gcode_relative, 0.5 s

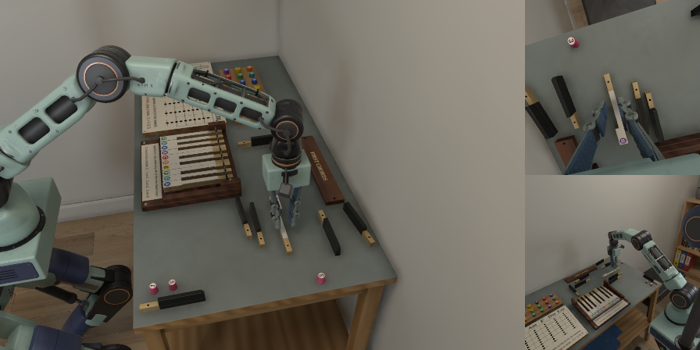R 655 -86 62, 0 -1 -100, -100 0 0, 24. Base. Camera 458 -790 839, 15 74 -66, 98 -21 -1

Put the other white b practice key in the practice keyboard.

G91 G1 X-1.9 Y-0.6 Z-16.3
